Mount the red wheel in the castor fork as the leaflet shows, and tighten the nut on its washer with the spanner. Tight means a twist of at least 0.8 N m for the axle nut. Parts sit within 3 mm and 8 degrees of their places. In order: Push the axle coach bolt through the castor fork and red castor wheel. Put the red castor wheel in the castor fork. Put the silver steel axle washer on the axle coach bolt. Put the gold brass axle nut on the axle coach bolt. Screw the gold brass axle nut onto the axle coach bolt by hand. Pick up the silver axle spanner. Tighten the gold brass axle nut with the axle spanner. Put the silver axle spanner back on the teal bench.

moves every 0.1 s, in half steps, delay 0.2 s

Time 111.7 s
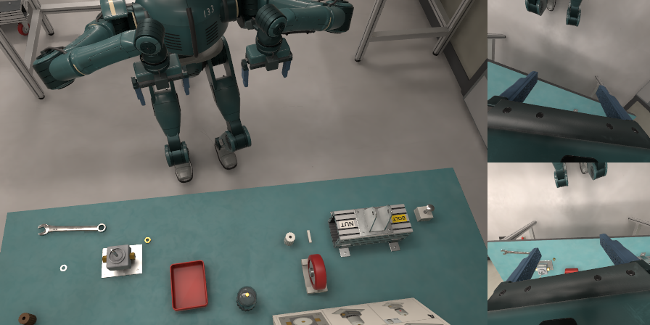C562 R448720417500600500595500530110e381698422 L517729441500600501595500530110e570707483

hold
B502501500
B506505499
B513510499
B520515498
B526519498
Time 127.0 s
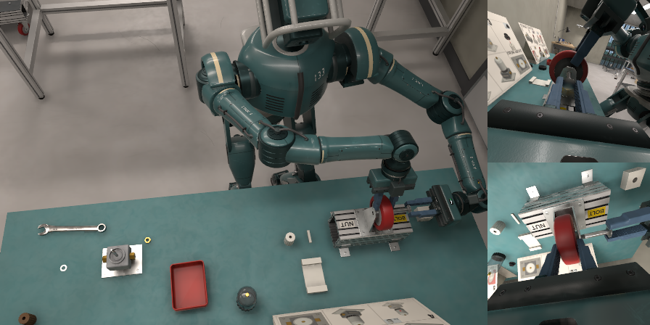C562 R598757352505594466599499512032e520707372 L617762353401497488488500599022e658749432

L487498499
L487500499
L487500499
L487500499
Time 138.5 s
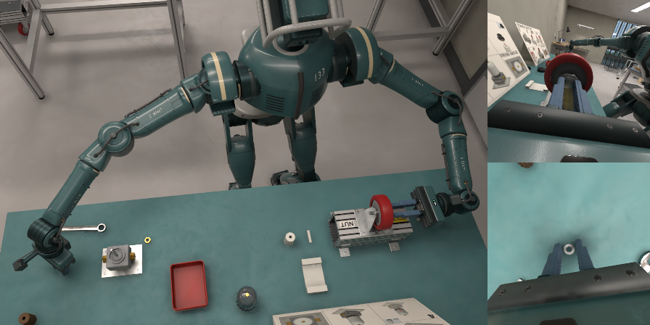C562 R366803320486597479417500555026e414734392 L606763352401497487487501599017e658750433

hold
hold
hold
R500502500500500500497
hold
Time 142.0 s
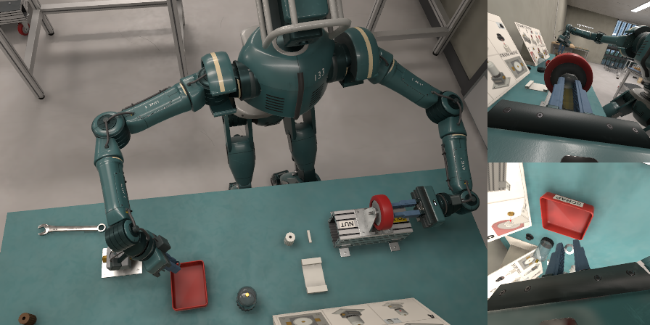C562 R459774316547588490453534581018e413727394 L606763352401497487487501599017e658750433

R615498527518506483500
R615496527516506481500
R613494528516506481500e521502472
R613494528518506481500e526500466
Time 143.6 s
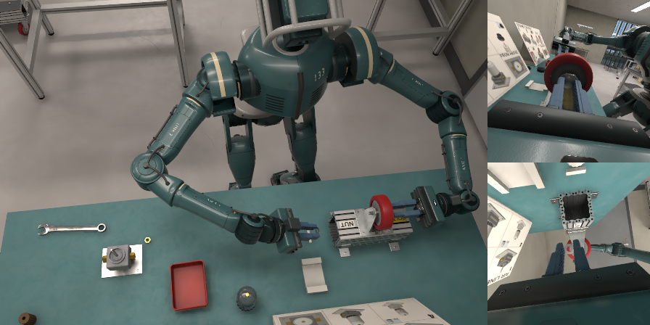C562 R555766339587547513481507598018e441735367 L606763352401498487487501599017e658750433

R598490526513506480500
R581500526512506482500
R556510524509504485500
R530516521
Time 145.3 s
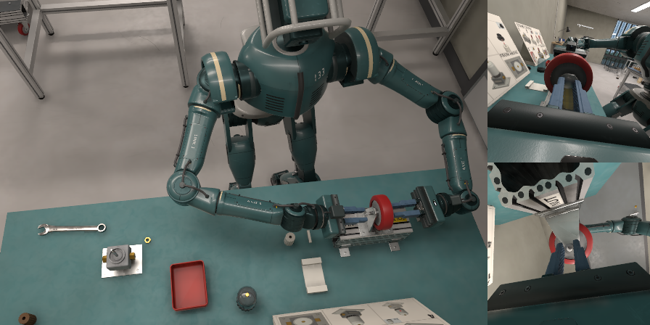C562 R587765350596525513488495599018e461745361 L606763352401497487487501599017e658750433

R506500500
R506500500
R506500500
R506500500
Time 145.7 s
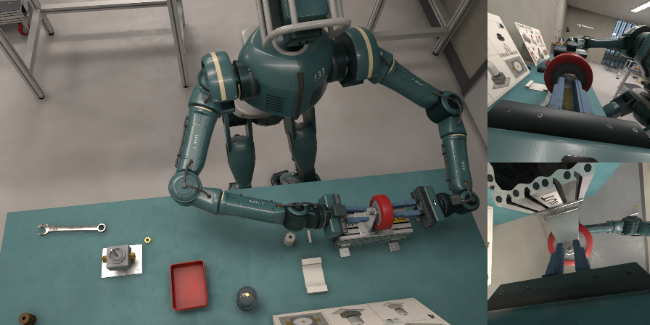C562 R588765350596525513488495599018e463745360 L606763352401497487487501599017e658750433

R508500500
R509500502
R509500502
R509500502502502499500
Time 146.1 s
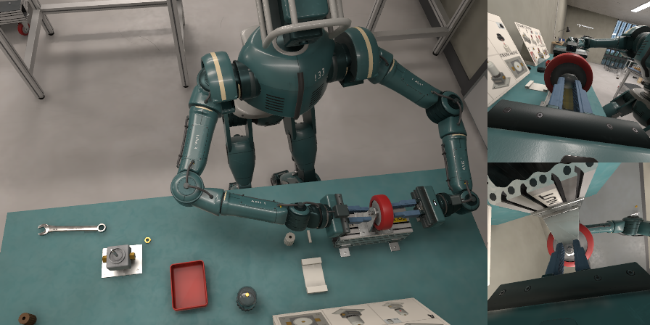C562 R590765351596525513488495599018e464744360 L606763352401497487487501599017e658750433

R508500500
R506500500500500500500
R506500500
R509500502
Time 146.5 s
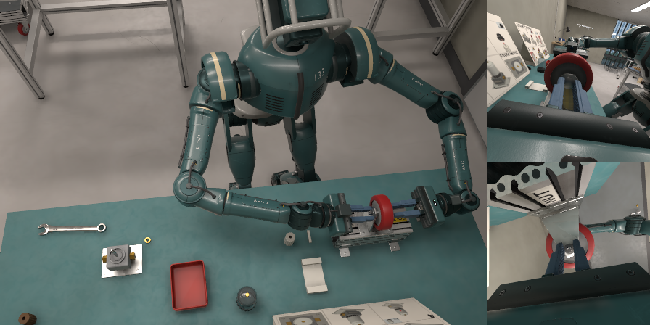C562 R592765351596524512489494599018e466744360 L606763352401497487487501599017e658750433

R500500500 L500500500
hold
hold
hold
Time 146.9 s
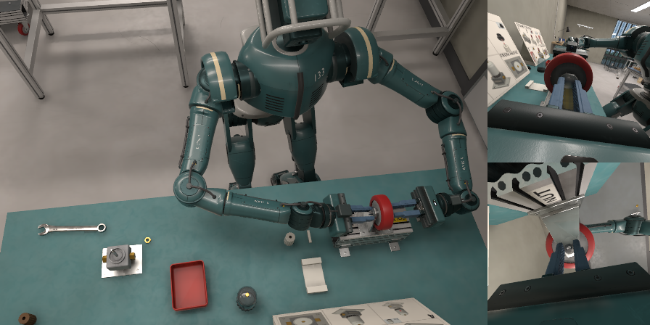C562 R592765351596525512489495599018e466744360 L606763352401497487487501599017e658750433

hold
hold
R500500500500500500510
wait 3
R494500500
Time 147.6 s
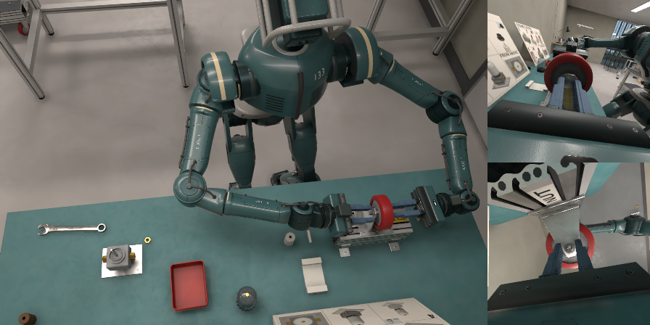C562 R592764351596524512489495599028e466744360 L606763352401497487487501599017e658750433

R477500498
R453502496
R428510492498498507500
R407516492493494512500
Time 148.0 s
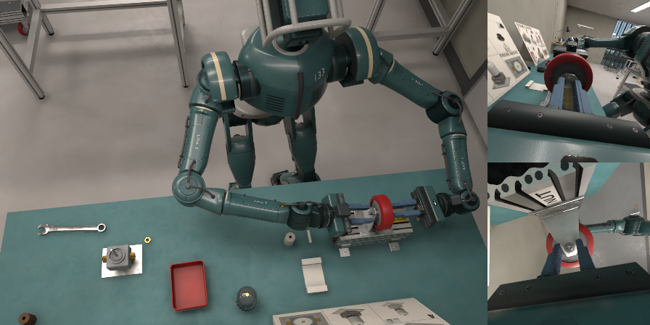C562 R590764351596525512489495599028e464744360 L606763352401497487487501599017e658750433

R394520491492492517500
R386522493493490519504
R384524494493490520500
R384524492493490520500
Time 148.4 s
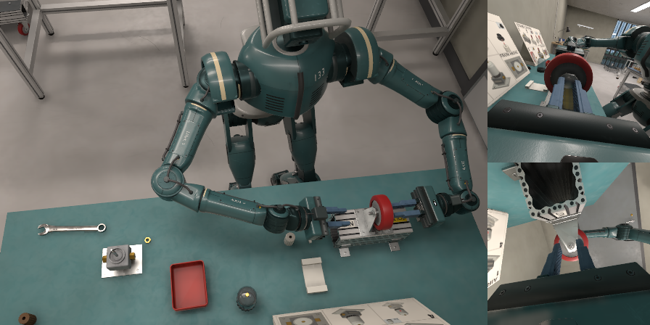C562 R572767349594532514486497599028e449742364 L606763352401497487487501599017e658750433

R384524492494492522500
R384522494494494522500
R383524496494494524500
R381524495495496526500
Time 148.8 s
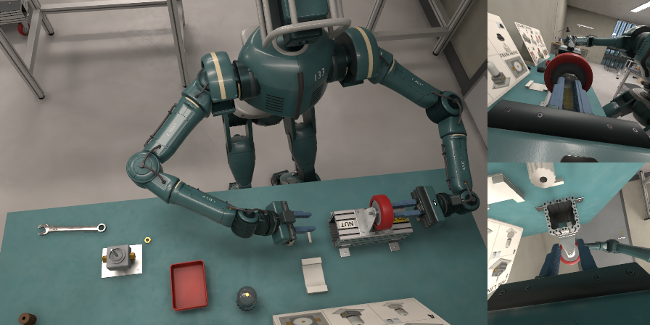C562 R547772347587546518480500598032e434737372 L606763352401497487487501599017e658750433

R381522495495496526500
R381522495495498528500
R381522496495500528500
R381522496493500529500
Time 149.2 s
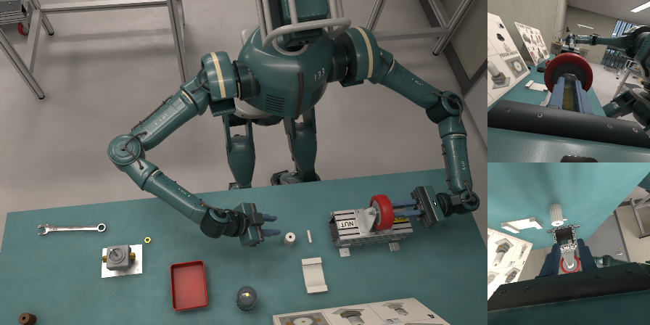C562 R523777346577561518477500597032e422733382 L606763352401497487487501599017e658750433

R379522497494500531500
R379522495494502531500
R379520495494502531500
R379520497494502533500
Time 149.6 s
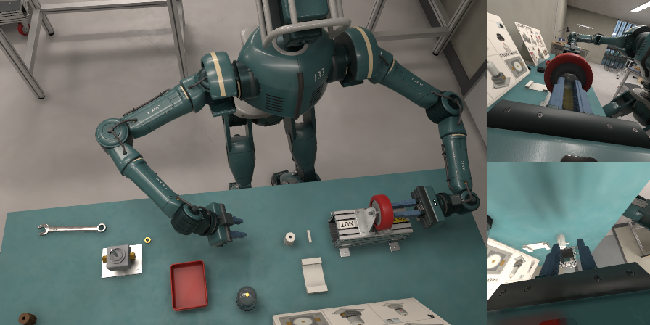C562 R498781345563576514477500597032e413730393 L606763352401497487487501599017e658750433

R377522498494502533500
R377522498494504533500
R377522498493504535500
R377522498493502537500
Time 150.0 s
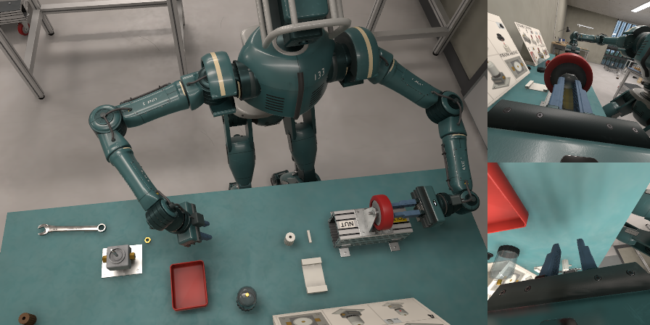C562 R473786344545589510479500598032e408729402 L606763352401497487487501599017e658750433

R376522500493502537500
R382524500495504536500
R394526499495504535500
R413528498495504528500
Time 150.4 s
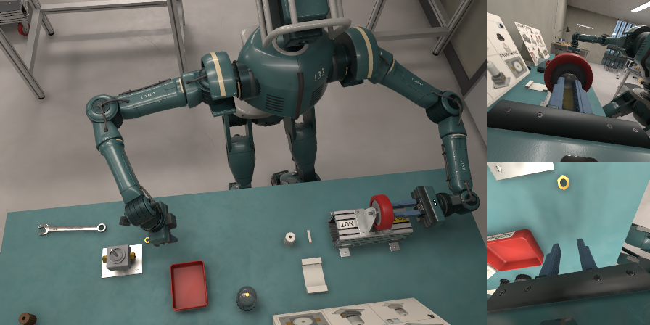C562 R447790344522597504481500598032e405728410 L606763352401497487487501599017e658750433

R440528499497502519500
R465524501497500511500
R485514500
R496504499501500502500
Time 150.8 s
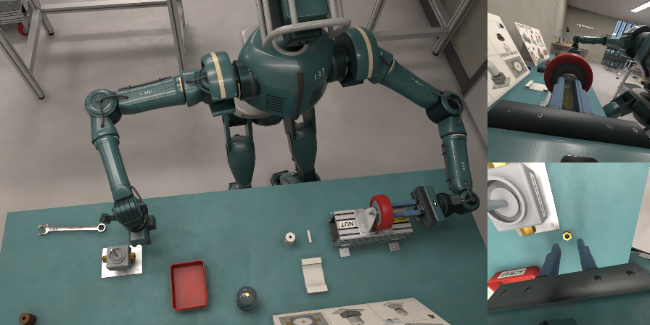C562 R429796344503600501483500599032e404727414 L606763352401497487487501599017e658750433

hold
hold
hold
hold
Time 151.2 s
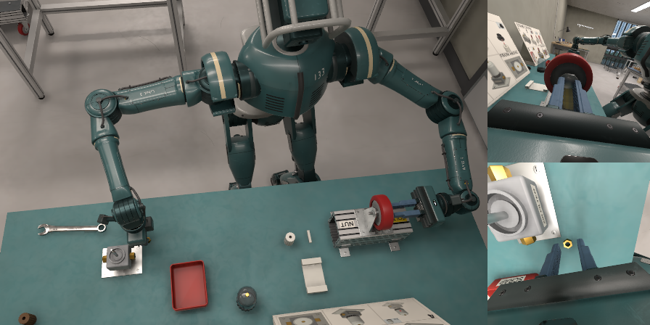C562 R427798344500600500483500599032e404727414 L606763352401497487487501599017e658750433

hold
R502498501
hold
hold
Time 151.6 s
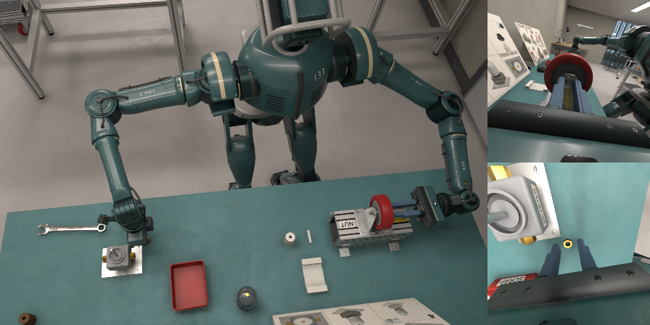C562 R427798344500600500483500599032e404727414 L606763352401497487487501599017e658750433

hold
hold
R500502500500502500497
R501506498500504500500
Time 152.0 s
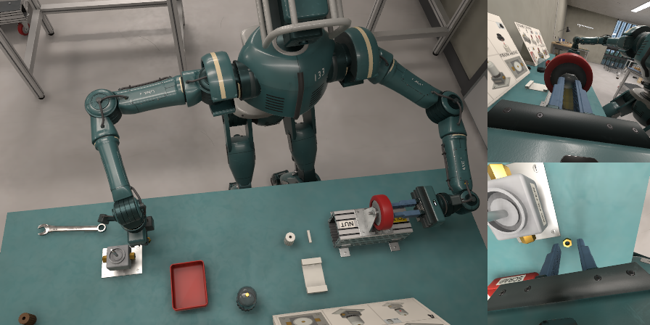C562 R427797344500600500483500599032e404727414 L606763352401497487487501599017e658750433

R501510498498506501497
R503512497498506501500
R504512499500508500500
R503512497500508500500
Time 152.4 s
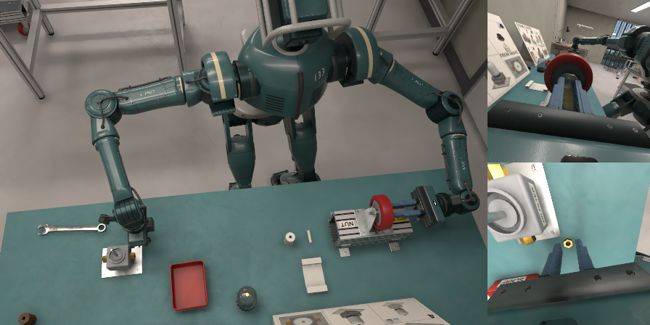C562 R427798344500600500485500599026e404727413 L606763352401497487487501599017e658750433

R502512499500506500500
R502512499
R502512499
R499510498
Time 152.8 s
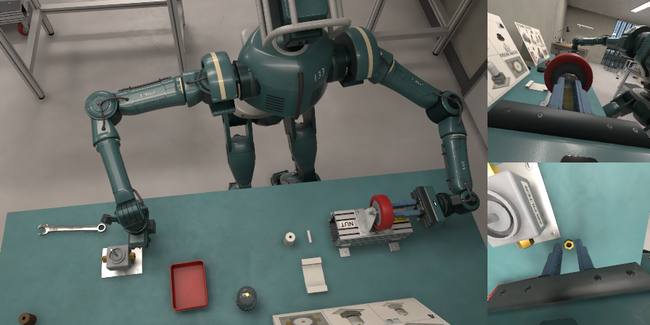C562 R428801343500600500491500600026e404728413 L606763352401497487487501599017e658750433

R500508500
R500506500
R500506500
R500506500
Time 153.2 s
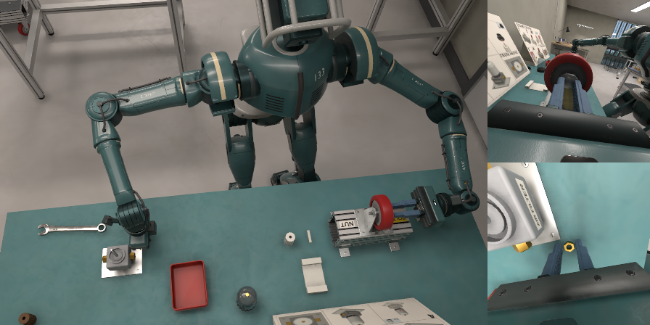C562 R428803343500600500491500600026e405728412 L606763352401497487487501599017e658750433

R500508500
R500508500
R500500500
hold
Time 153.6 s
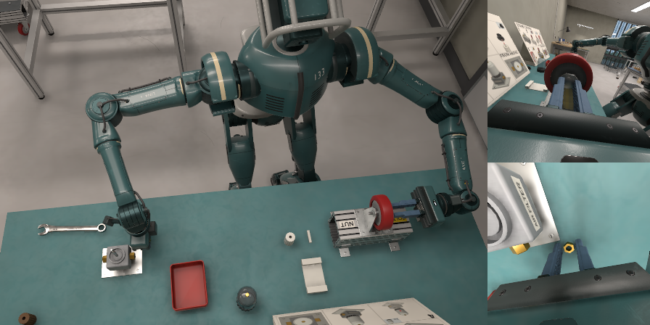C562 R428804343500600499491501600026e405728412 L606762352401497487487501599017e658750433

hold
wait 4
R500498500500500500497
hold
R500498500500500500497
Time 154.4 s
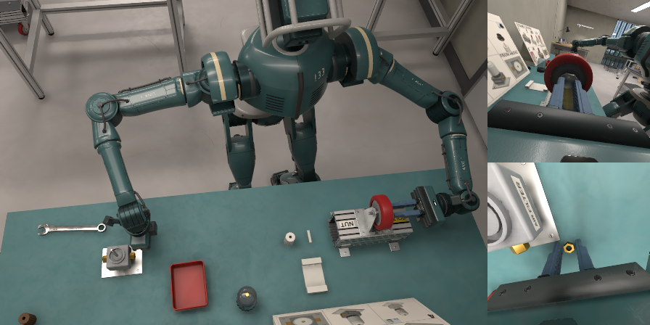C562 R428804343500600500491500600026e405728412 L606763352401497487487501599017e658750433

R500500500500500500497
R500500500500500500497
R500500500500500500497
R500500500500500500497
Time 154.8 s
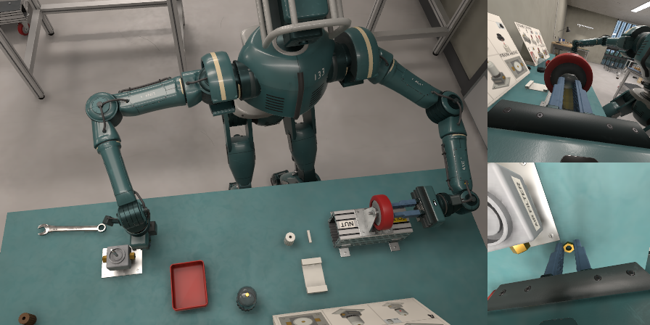C562 R428804343500600500491500600020e405728412 L606763352401497487487501599017e658750433

R500500500500500500497
hold
R500500500500500500497
R500500500500500500497
R500500500500500500497
R500500500500500500497
R500500500500500500497
R500500500500500500497
R500498500500500500497
R500480500500500500497
R506462498499500498497
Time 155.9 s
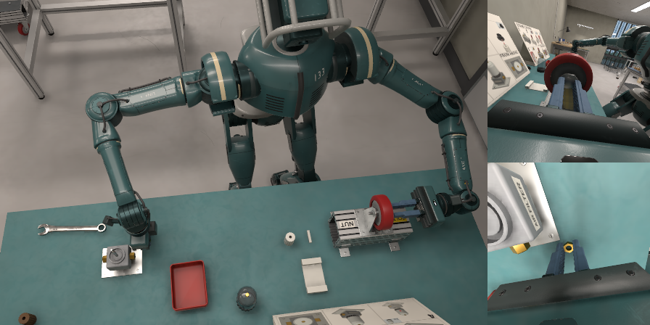C562 R428804343500600500491500600017e405728412 L606763352401497487487501599017e658750433

R537454498499494488497
R574456499498488476497
R599458498498486469497
R609460498497484466497
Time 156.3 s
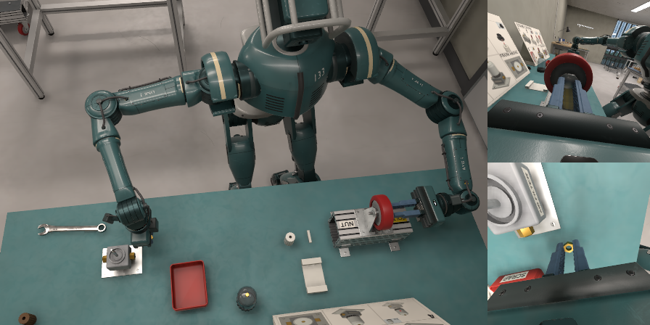C562 R433796343506600499488502599017e404728413 L606763352401497487487501599017e658750433

R614464499497482464497
R614466499497482464500
R615470498495482464497
R615472498494482462497
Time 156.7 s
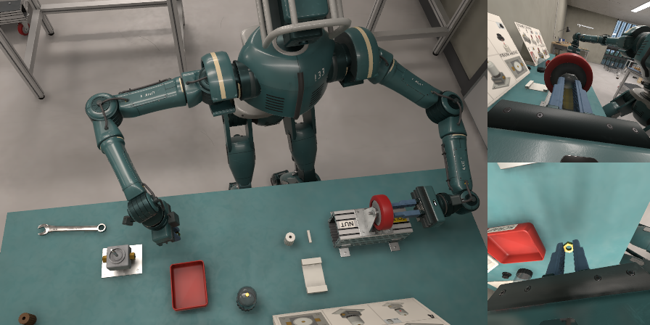C562 R456788343530595499478508597017e405728410 L606763352401497487487501599017e658750433

R618476500494482462500
R618478502495482464497
R619480504493482465497
R619482504493482465497e521508455
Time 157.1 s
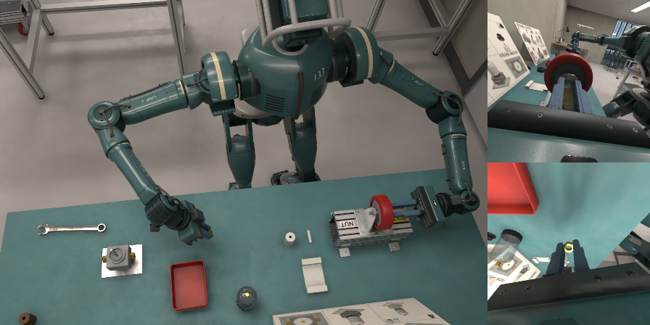C562 R480783343554584501469518593017e407729404 L606763352401497487487501599017e658750433

R621484503493484465500
R620482501490484463497
R619482504490486463500
R619480505488486464497
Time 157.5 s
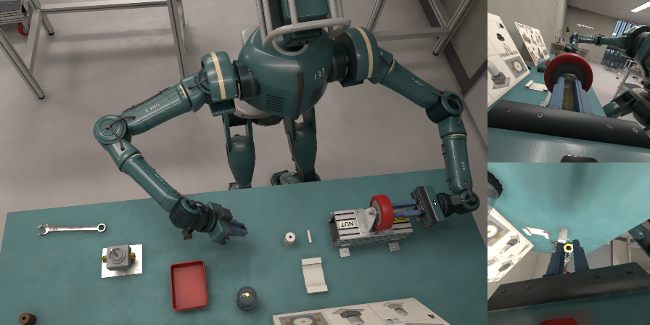C562 R506779344573568505464532588017e412731395 L606763352401497487487501599017e658750433

R619478505488488464497
R617476506488490464497
R617474506486490464497
R618474508486492462497
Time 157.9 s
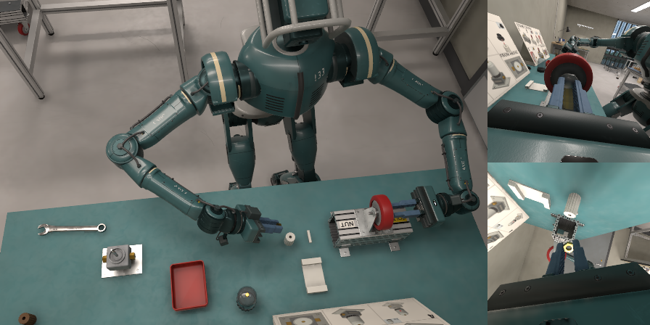C562 R530774345587548509466547581017e420737384 L606763352401497487487501599017e658750433

R616474508486494462500
R614474507486496464500
R614472507487496466500
R614476507487498468500
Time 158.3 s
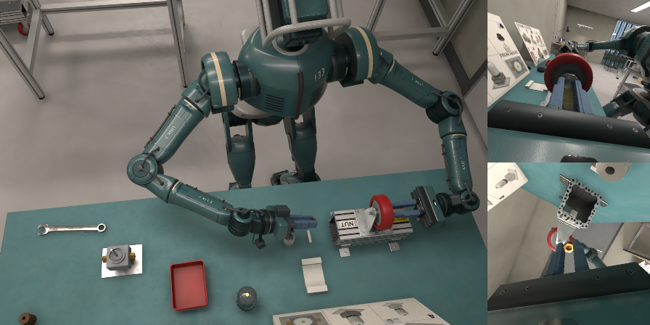C562 R555769347596525511476563574017e433748375 L606763352401498487487501599017e658750433

R603482506489500474500
R588488505490500480500
R568492505494500487500
R547498504498500492500
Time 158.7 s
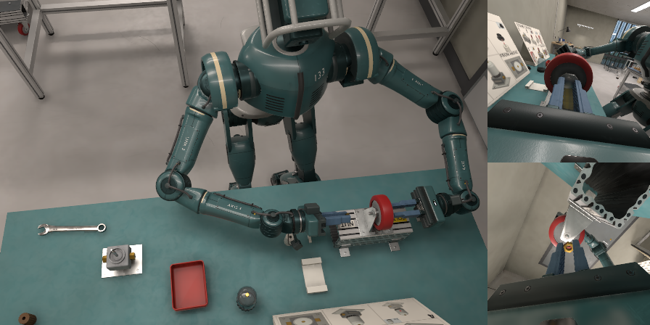C562 R577764349599505512488572568017e451762370 L606763352401497487487501599017e658750433

R523500500
R508502500
hold
hold
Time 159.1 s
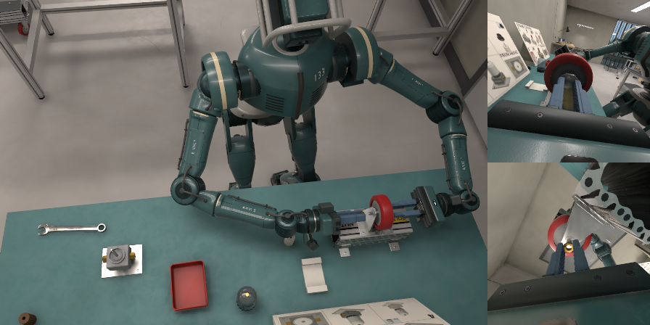C562 R586763349599500512492574567017e461766370 L606763352401497487487501599017e658750433

hold
R502498501
R505498503
R508498506498500501500
R508498506
R507498502
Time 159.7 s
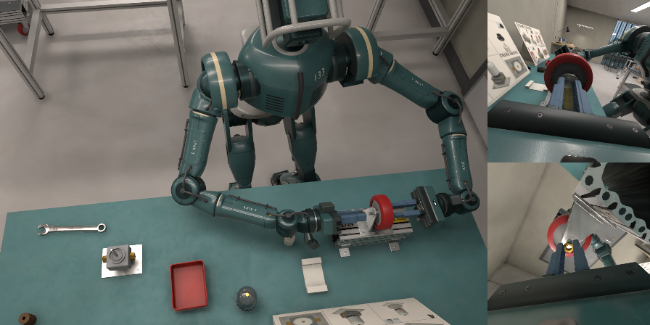C562 R587763350599500512492574567017e462766369 L606763352401497487487501599017e658750433

R506498500
R506500500
R506500500
R506500500
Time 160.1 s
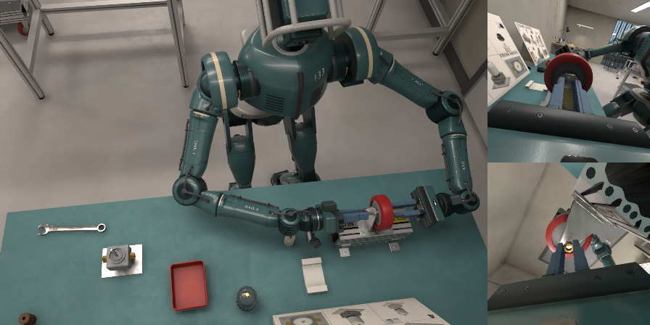C562 R588763351599501512492574566017e463766369 L606763352401497487487501599017e658750433

R506500500
R504500501
hold
R504500501
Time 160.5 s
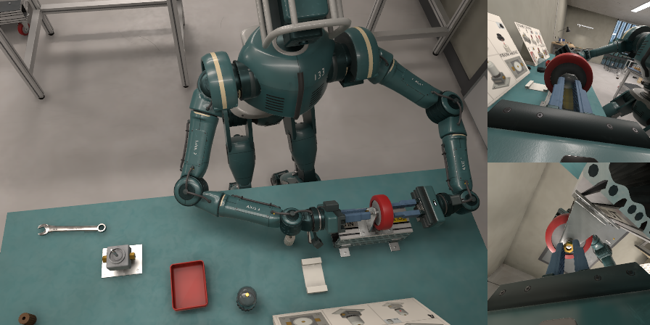C562 R589763351599501512492574566017e464766368 L606763352401497487487501599017e658750433

R506500500
R506500500
R507498502
R509498502
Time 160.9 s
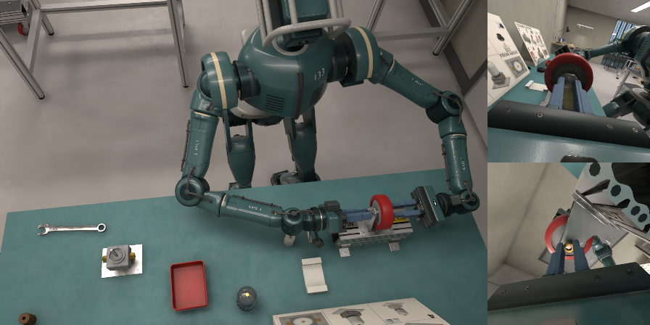C562 R590763351599501512492574566017e465766368 L606763352401497487487501599017e658750433

R500500500 L500500500
hold
hold
hold
R500500500500500500497
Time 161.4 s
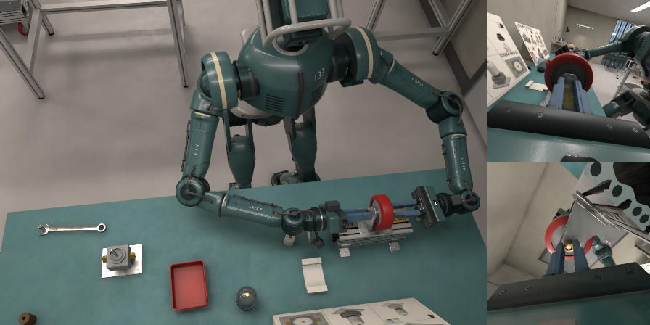C562 R590763351599501512492574566017e465766368 L606763352401497487487501599017e658750433

R500500500500500500497
R501498502517500502492
R501498502559500505492
R501498502595500508492
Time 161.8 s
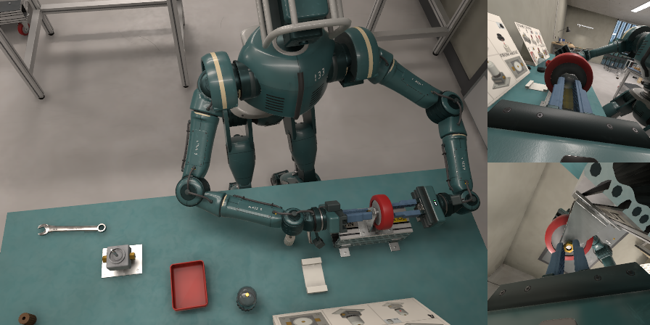C562 R590763351599501512492574566017e465766368 L606763352401497487487501599017e658750433

R502496501608500510500
R502496501608498510500
R502496501610498510500
R502496499610498510500
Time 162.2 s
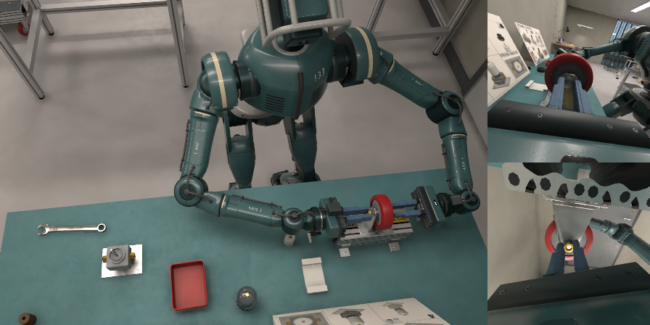C562 R590763351599500511489526596016e464762366 L606763352401497487487501599017e658750433

R502496499610498510500
R502496501610498510500
R502496501610500510500
R502496501608500510500
